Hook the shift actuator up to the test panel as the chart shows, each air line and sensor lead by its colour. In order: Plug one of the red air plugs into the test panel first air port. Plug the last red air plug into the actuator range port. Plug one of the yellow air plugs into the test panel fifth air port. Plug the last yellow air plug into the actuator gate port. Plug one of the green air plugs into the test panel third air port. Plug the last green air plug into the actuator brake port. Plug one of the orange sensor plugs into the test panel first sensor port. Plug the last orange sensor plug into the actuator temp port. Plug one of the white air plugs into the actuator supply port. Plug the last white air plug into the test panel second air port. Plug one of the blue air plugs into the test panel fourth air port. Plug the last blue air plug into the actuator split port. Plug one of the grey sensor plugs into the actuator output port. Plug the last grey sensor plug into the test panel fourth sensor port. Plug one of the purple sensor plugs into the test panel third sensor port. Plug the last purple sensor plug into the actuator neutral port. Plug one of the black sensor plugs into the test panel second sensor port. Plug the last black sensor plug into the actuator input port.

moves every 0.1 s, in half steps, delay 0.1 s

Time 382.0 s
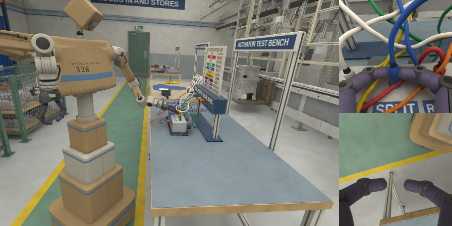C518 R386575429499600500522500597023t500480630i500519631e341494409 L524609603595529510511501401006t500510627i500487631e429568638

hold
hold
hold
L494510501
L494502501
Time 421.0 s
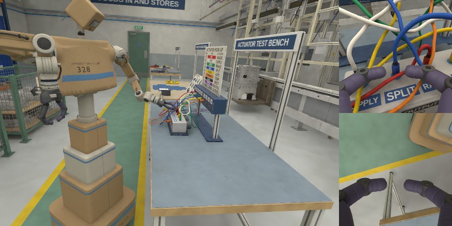C518 R387575429499600500522500597023t500480630i500519631e340494409 L515603604595530489487504401025t500521630i500479630e423557653

L475474487561534508500
L492488483571540509500
L498492482573544510500t500499500
L494492481573546510500
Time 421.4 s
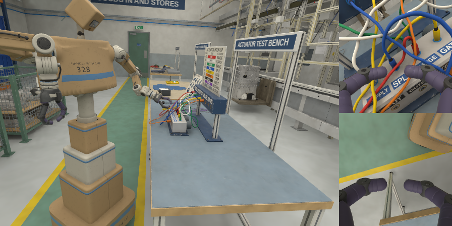C518 R387575429499600500522500597023t500480630i500519631e340494409 L508599601589541483465541415023t500520630i500481630e428546660

L490490483572548507500
L489490485570552507500
L489490485570556507500
L488490485566556507500
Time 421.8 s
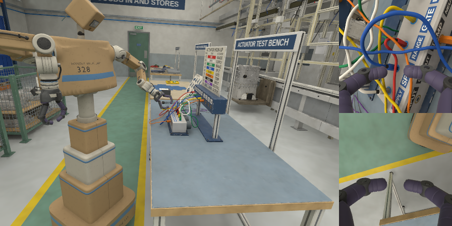C518 R387575429499600500522500597023t500480630i500519631e340494409 L507598597579558479438574472022t500519630i500481630e440530663

L488488485562558504500
L485488486562560504500
L485486488560562504500
L485486490558564504500
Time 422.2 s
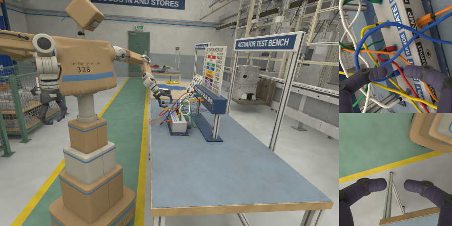C518 R387575429499600500522500597023t500480630i500519631e340494409 L504596594568570478438571535022t500519630i500481630e446520662

L483486490556568506500
L483486490552568505500
L483486490550570505500
L483486488548574505500
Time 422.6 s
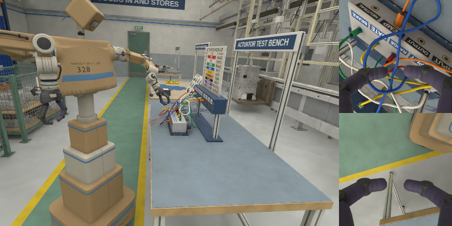C518 R387575429499600500522500597023t500480630i500519631e340494409 L501594591555580478468545583022t500519630i500481630e450522660

L483484488544574505500
L481484488542574504500
L479482490540578504500e533500471
L479482490538580504500e535482473
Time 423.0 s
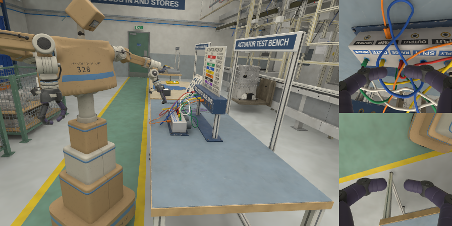C518 R387575429499600500522500597023t500480630i500519631e340494409 L498591590543588478512518598022t500519630i500481630e453525656

L479482490534580503500e533476475
L477480490530580505500e529478477
L477480492528580505500e526476481
L477478492526584505500e526470479
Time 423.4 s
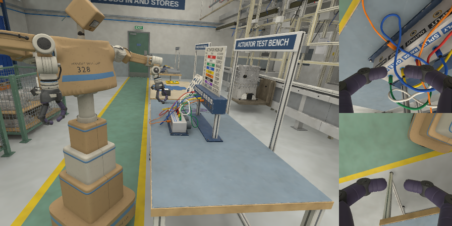C518 R387575429499600500522500597023t500480630i500519631e340494409 L493588588529594480565496576022t500519630i500481630e459520652

L475478493522586504500e522470480
L475476493520584504500e520466482
L473474493518584504500e520462480
Re502500500 L472472495514586503500e518458480
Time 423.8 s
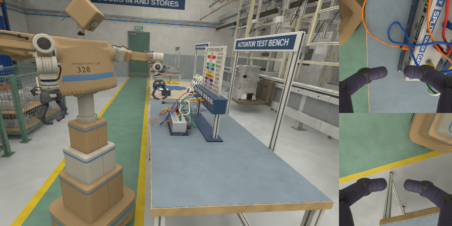C518 R387575429499600500522500597023t500480630i500519631e340494409 L488584587515597483597489522022t500519630i500481630e463513648

L468472495512586505500e516460484
L466472495510586505500e514462481
L464470496507588507500e512460479
L462468498505586507500e510462479
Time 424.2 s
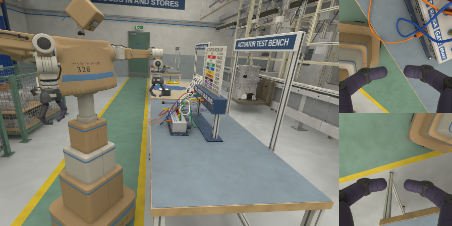C518 R387575429499600500522500597023t500480630i500519631e340494409 L480578585501599487587493452022t500519630i500481630e466502644

L456464497503586506500e508458479
L450460497503588506500e506446477
L440452498503588506500e501432474
L438452500503578506500e495426473
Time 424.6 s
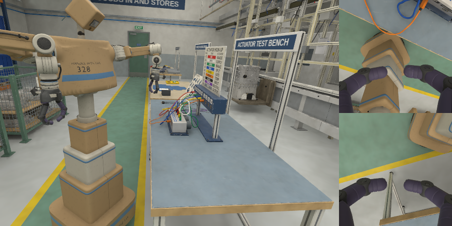C518 R387575429499600500522500597023t500480630i500519631e340494409 L472572585491599492549497413022t500519630i500481630e467495641

L460468502504546504500
hold
L498498500500502502500
hold
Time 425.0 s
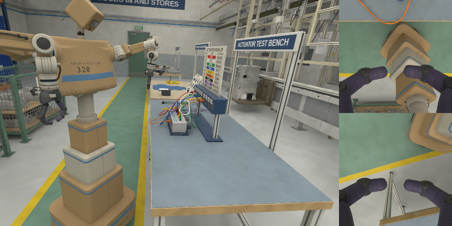C518 R386575429499600500522500597023t500480630i500519631e340494409 L464565585487599499514500401022t500519630i500481630e466485638

hold
B502506501
B504516503
B507526506
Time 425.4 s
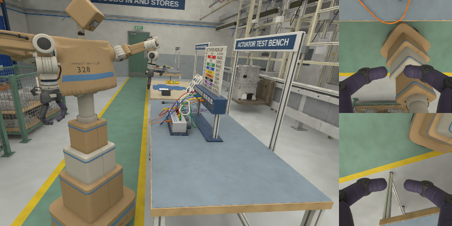C518 R387575429499600500522500597023t500480630i500519631e341494410 L464565585487599498514500401022t500519630i500481630e467485639

B509536508
B511544510
B513553512
B515559513
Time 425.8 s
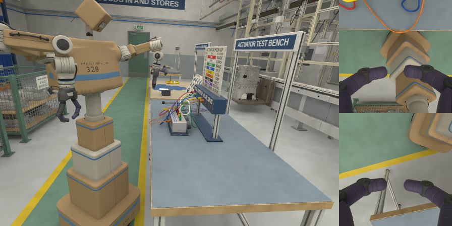C518 R400575440499600500520500598023t500480630i500519631e355494420 L474566598486599498517500401022t500519630i500481630e475486652

B516564514
B516565514
B517566514
B517566515
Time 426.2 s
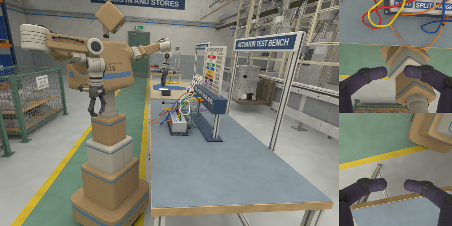C518 R426575464499600500516500599023t500480630i500519631e384494444 L493566626486599497521500402022t500519630i500481630e493485682

B516564514
B514559513
B512551512
B511544510
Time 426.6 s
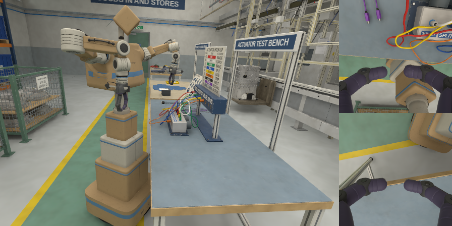C518 R446575484499600500512500599023t500480630i500519631e401494460 L507566648486599497525500403022t500519630i500481630e503485700

B509536508
B507525505
B504515503
hold
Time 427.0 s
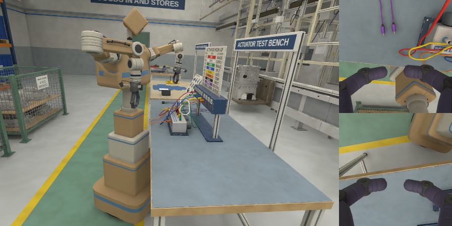C518 R458575498499600500510500600023t500480630i500519631e414494472 L515566663487599496527500404022t500519630i500481630e510485715

hold
hold
hold
hold
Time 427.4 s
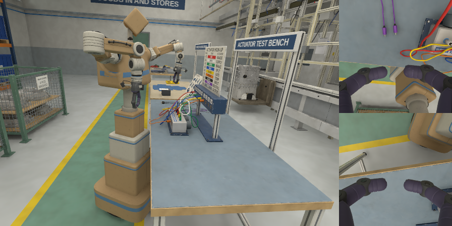C518 R458575498499600500510500600023t500480630i500519631e415494473 L515565664487599497527500404022t500519630i500481630e511485717

L500538510500500502500t500502500i500498500e506514499
L498580518499500506500e509534504
L498608526
L497618528498498501500
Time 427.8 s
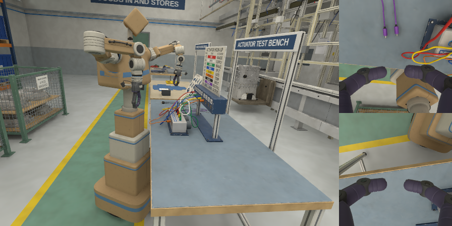C518 R459575499499600500509500600023t500480630i500519631e415494473 L516577666484599496527501404025t500521630i500480630e512492717

L496628524496496499500
L496628516497496495500e510586502
Re504496501 L497626497499498494500e519588482
L496616481501498494500
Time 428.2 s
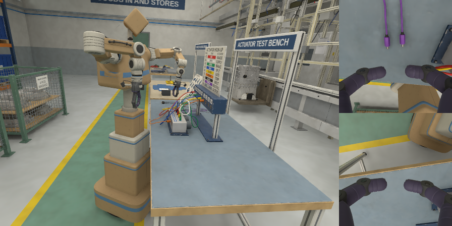C518 R459575499499600500510500600023t500480630i500519631e415494473 L516600669483598495529500404026t500521630i500479630e514504717

L496600472501498494500
L498576475
L497544485499500496500
hold
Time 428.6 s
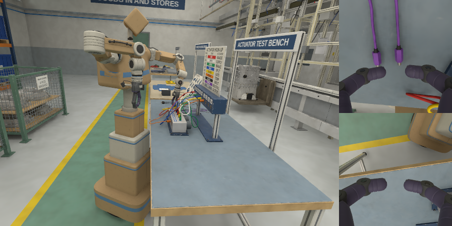C518 R459575499499600500509500600023t500480630i500519631e415494473 L515622665485599496530501405026t500521630i500479630e519517708

hold
hold
hold
hold
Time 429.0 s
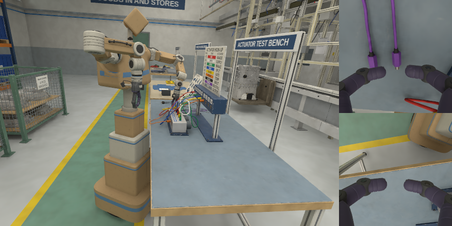C518 R459575499499600500509500600023t500480630i500519631e415494473 L515624664487599496530500404026t500521630i500479630e520518708

L500498502
hold
L500498502
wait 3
L498516500510498502500t500497499i500502499
L500536500518498504500t500495498i500505498
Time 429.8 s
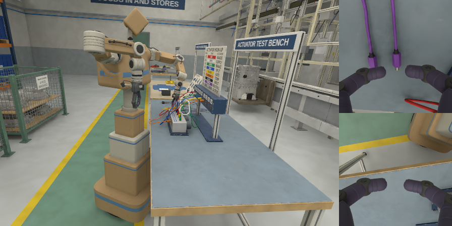C518 R459575499499600500510500600023t500480630i500519631e415494473 L516626665486599498530503405025t500521630i500479630e520519706

L500540498515498506500t500498499i500502499
L500536500512498503500t500498499i500504499
L498528501508500502500t500502501i500499501
L498522501t500501501
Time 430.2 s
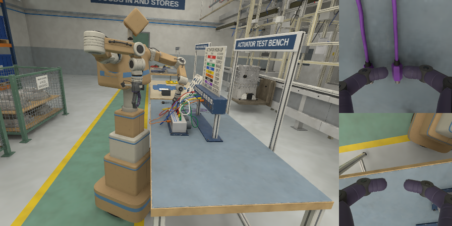C518 R459575498499600500509500600023t500480630i500519631e415494473 L516633665483598507531512406018t500518629i500483629e523524698

L498512500
Li500499501
R498498501
Lt500502502
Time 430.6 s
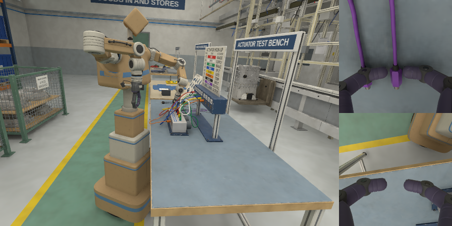C518 R459575498499600500509500600023t500480630i500519631e415494473 L516635664483598508531513406020t500518629i500482630e523526695

hold
Lt500497502i500505500
hold
Lt500497501i500505500
Lt500500501i500502500
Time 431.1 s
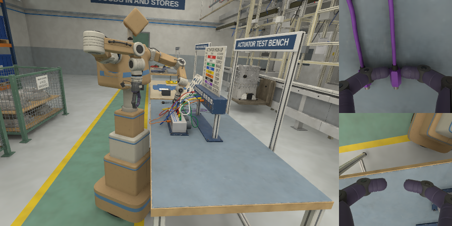C518 R459575498499600500510500600023t500480630i500519631e415494473 L516635664483598507531512406014t500515629i500485631e523526696

Lt500499499i500506497
Lt500495497i500511493
Lt500492496i500515491
hold
Lt500491496i500514493
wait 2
L500474502t500488494i500519489
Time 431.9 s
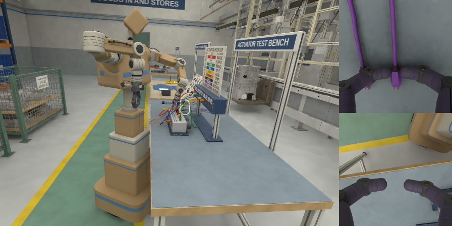C518 R459575498499600500509500600023t500480630i500519631e415494473 L516635664483598508531513406010t500514628i500487629e523526695

L499444504498502500500t500487493i500521487
L499418506498506500500t500486492i500522486
L497406514498510500500e499436531
L496406532496514501500e487436548
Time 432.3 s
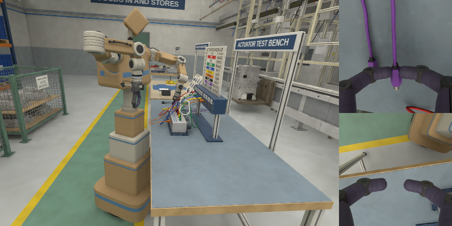C518 R459575499499600500509500600023t500480630i500519631e415494473 L516626665483598507529511405009t500513629i500488630e523520700

L495416554496518501500i500522485
L498438580496520501500
L498460596496520501500
L496484602496522501500
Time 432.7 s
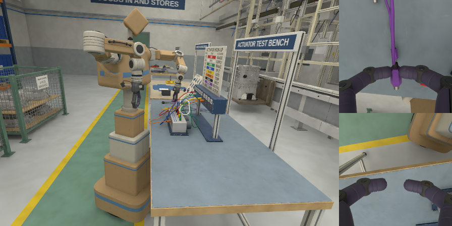C518 R459575498499600500509500600023t500480630i500519631e415494473 L516608678485599505516507402009t500513629i500488630e513508719

L500500605496522501500
L501514601496522499500
L501524601496522499500
L500536597496522499500
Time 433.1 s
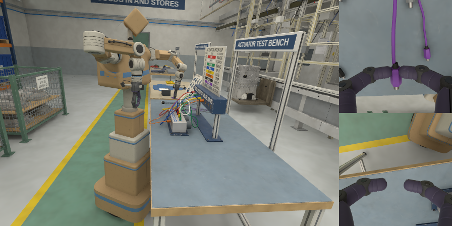C518 R459575499499600500509500600023t500480630i500519631e415494473 L516609700485599503500503400009t500513629i500488630e498510733

L497548583496520499500
L493564546499518498500
L491574502499516498500e523526481
L494572484499512498500
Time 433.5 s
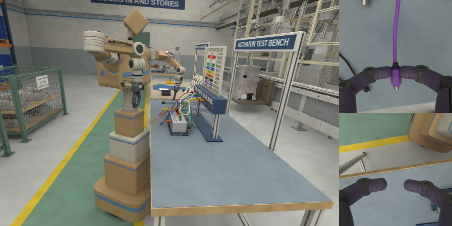C518 R459575499499600500510500600023t500480630i500519631e415494473 L516621713486599503486501401009t500513629i500488630e497514733

L495558486499508498500
L497544493
L497534497
L496518499499500498500
